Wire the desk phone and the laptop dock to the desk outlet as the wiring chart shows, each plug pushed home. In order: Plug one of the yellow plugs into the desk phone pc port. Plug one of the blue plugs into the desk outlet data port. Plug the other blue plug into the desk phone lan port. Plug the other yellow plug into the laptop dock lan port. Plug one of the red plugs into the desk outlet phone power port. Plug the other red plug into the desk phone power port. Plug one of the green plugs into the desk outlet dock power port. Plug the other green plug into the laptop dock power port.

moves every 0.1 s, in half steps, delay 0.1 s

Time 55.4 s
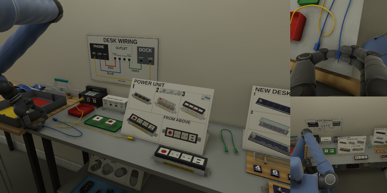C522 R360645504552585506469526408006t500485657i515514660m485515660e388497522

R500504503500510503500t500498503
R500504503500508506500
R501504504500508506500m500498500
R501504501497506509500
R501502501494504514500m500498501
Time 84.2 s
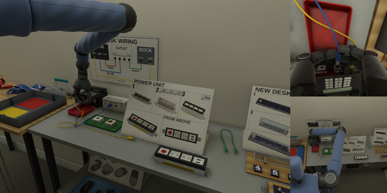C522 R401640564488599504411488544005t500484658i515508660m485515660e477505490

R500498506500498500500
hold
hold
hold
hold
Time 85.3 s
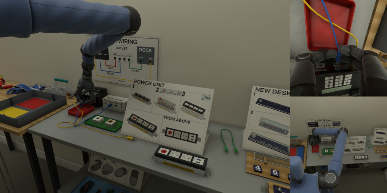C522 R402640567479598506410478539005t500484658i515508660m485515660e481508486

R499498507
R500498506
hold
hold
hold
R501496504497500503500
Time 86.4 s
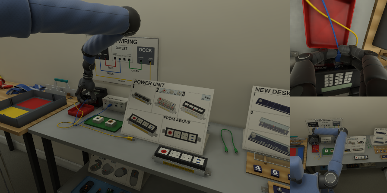C522 R403640568479598507410478539005t500484657i515508661m485515660e482508485

R506496514496500501500
R507496515
hold
hold
R501498504
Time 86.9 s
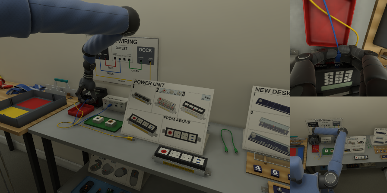C522 R404640569479598506410478539005t500484658i515508661m485515660e481508486

R499498501
R499496499
R497496497
hold
hold
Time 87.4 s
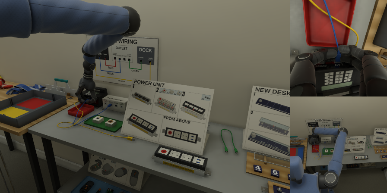C522 R403640569479598506410478539004t500484658i515508661m485515660e481508486

R497498500
R499498501i500488493m500489494
Rt500509495i500493495m500492496
Rt500501499i500503498m500499499
Rt500496501i500509499m500503500
Rt500496501i500510499m500504500
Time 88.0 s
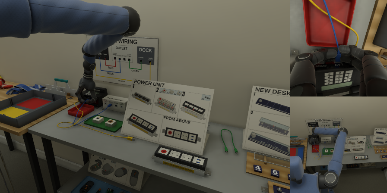C522 R404640569479598506410478539006t500484658i515509661m485515660e481508486

Rt500496501i500509500
Ri500504501m500502500
Rt500499500
Ri500499500
hold
R499496499m500499500
R497484497e500492503
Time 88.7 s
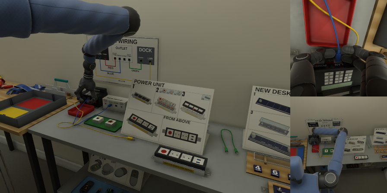C522 R404640570479598506411478539017t500479658i515519660m485519660e481508486

R496472493e503480500
R494468492499500493500
R491466492496500487500
R487472490494500483500
R490472493494500483500
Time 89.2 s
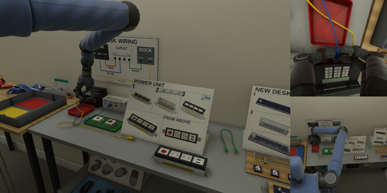C522 R403634568483598505410483539017t500479658i515519660m485518660e479503488

R494482494
R497490497497500494500
hold
hold
hold
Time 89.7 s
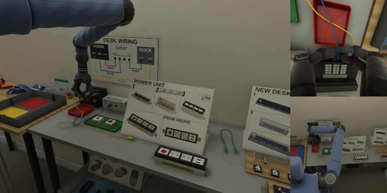C522 R402631567492600502409491540017t500479658i515519660m485518660e475498492

hold
hold
R511480480m500501500
R529464459t500499500i500501500m500502500
R546454442501498499500e553470451
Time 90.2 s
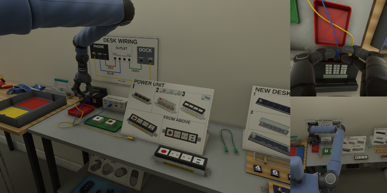C522 R403629565492600502409492540017t500479658i515519660m485518660e476497490

R555458430t500498500i500503500m500502500e558466444
R560468425499498499500
R564476420497498497500t500497500i500503500m500503500
R566492413m500502500
R567494415497500497500t500497500i500503500m500503500e559490426
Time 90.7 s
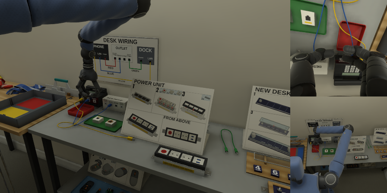C522 R419620547493600502408493538022t500477658i515522660m485521660e493489474

R570498415499498496500i500502500e555488425
R569496416t500497500i500503500m500503500e554492419
R567498415e554498413
R567498415497498497500t500497500i500503500m500503500e550498415
R567498415e547498409
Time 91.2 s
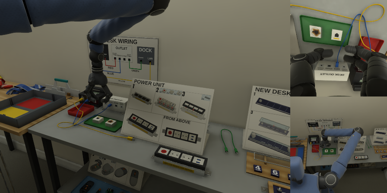C522 R438620524495600502407495537029t500473658i515525660m485525660e509487451

R569498416499498496500t500497500i500503500m500503500e543496408
R567498415
R566496416t500497501i500503500m500503500
R567502415497498497500
R569506416t500498500i500502500m500503500e530504395
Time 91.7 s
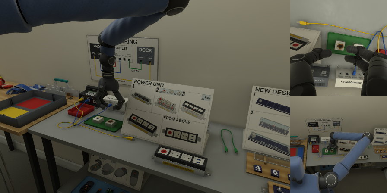C522 R459620498497600501407497536037t500469659i515529660m485529660e523487419

R566514419499498496500e523508402
R563524422t500498500i500502500e519518404
R555540430e515524416
R545550443m500501500e509536433
R535554456500498497500t500499500
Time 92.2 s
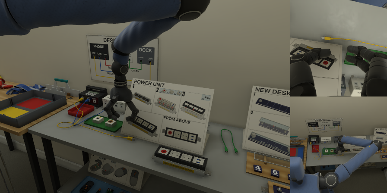C522 R475626479499600501406499535042t500467659i515531660m485531661e527490398

R528550466e507550453
R520540474
R513532479
R506516489
R501504496
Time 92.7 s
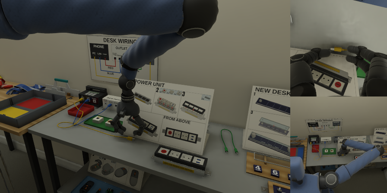C522 R482639470500600500406500534043t500466659i515532660m485532661e528499388

hold
R499498499
hold
hold
R504510504499506499500
R510522510499510499500
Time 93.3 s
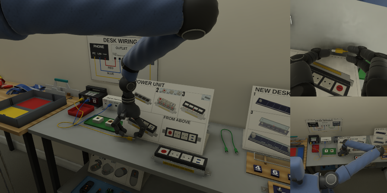C522 R483640470500600501406500534043t500466659i515532660m485532661e528499387

R507524510500508500500
R503520506500504500500
R499518499
R499514499
R499508499
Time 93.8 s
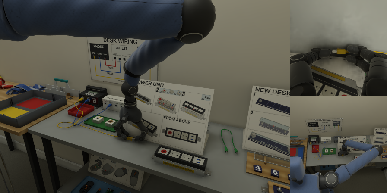C522 R485647471500600499408500539043t500466659i515532660m485532661e528502391

hold
hold
Rt500505500i500495500m500495500
Rt500506500
Ri500495500m500495500
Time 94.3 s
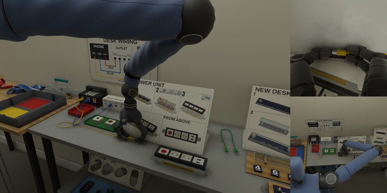C522 R485648471500600500408500539039t500469659i515530660m485530660e528503391

Rt500504500i500495500m500495500
Ri500495500m500495500
Rt500497500i500495500m500494500
Ri500494500m500494500
Ri500494499m500494499
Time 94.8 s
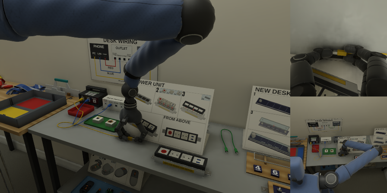C522 R485648471500600500408500539030t500471659i515523661m485524661e528503391

Ri500494499m500494499
Ri500494500m500494500
Rm500494500
Ri500495500m500494500
Ri500494499m500494499
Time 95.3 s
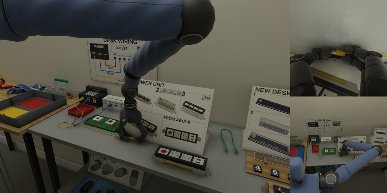C522 R485648471500600500408500539025t500468659i515516661m485517661e528503391

Rt500497500i500494499m500494499
Rt500495501i500494499m500494499
Ri500495500m500494500
Ri500496500m500495500
Rt500500501i500500499m500499499
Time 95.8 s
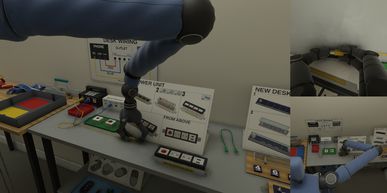C522 R485648471500600500408500539023t500464660i515509660m485510661e528503391

Rt500502500i500500498
Ri500500499
Rt500503499i500498500m500498499
Ri500498500
hold
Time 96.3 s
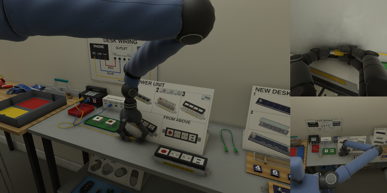C522 R485648471501600500408501539023t500464660i515509660m485510660e528503391

R494498497
R486496492500506500500
R473496485500510500500
R464496479500514500500e501500496
R459496476500516500500
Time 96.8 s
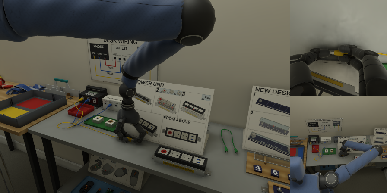C522 R481648469500600500410500543022t500464660i515509660m485510660e528503391

R453496479500516500500
R447498479500516500500
R442498485500514500500
R436498493500512500500
R431496505500510500500e495510545
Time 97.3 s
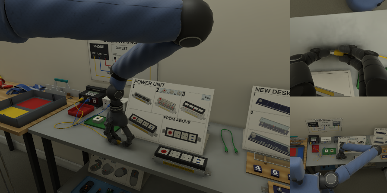C522 R468648464501600500417501556022t500464660i515509660m485510660e527505393

R427498509499508501500e493510555
R425498511500508500500e492510559
R425498511500508500500e489512562
R431496510500506500500e486514560
R438498509500506500500e486514554
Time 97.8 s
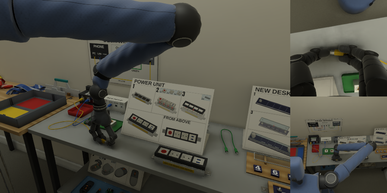C522 R449648467501600500422501563022t500465660i515509660m485510660e525508410

R448498505499506501500e490508541
R462498505t500502500i500499499m500499499
R477498503500502500500i500505500m500504500
Ri500511500m500514500
Ri500516500
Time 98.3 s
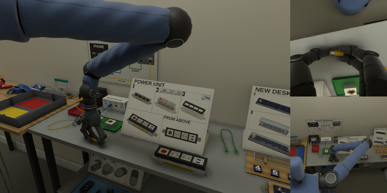C522 R439648469501600499424501566024t500465660i515511660m485512660e521510423

Ri500514500m500518500
R497496500i500516500m500515500
Ri500515500m500513500
Ri500512499m500509499
R497494500t500501499
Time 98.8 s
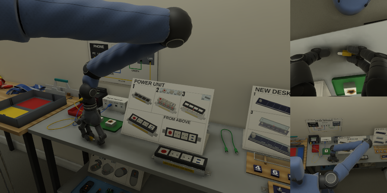C522 R439648469500600499424501566045t500466659i515534660m485534660e521510423

R497480497m500502500
R496464496i500501500m500499500
R493458493i500499501m500498501
R490462490i500497501m500496501
R490476493i500496501m500496501
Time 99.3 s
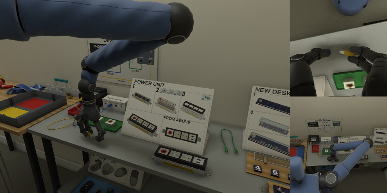C522 R438641468500600500424500566047t500467658i515537659m485537660e522507421

R494488497i500496501m500495500
Ri500496500
Ri500497500m500497500
Ri500497500
Rm500498500
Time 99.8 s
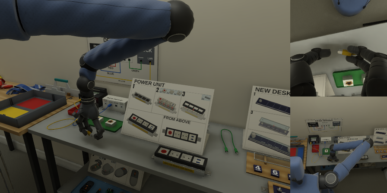C522 R438639467500600499424501566042t500467658i515532660m485531660e522506421

hold
hold
R501512496501500501500
R504526496i500501500m500501499e507512479
R506532494
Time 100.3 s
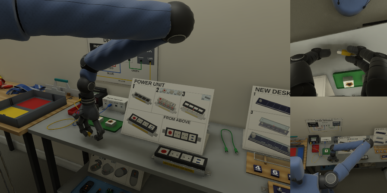C522 R438641467500600500424500566040t500467658i515530660m485530660e522506420

R504528496m500501500
R501522493m500501500
R500516494
R501508496499500496500
R503500497496500493500
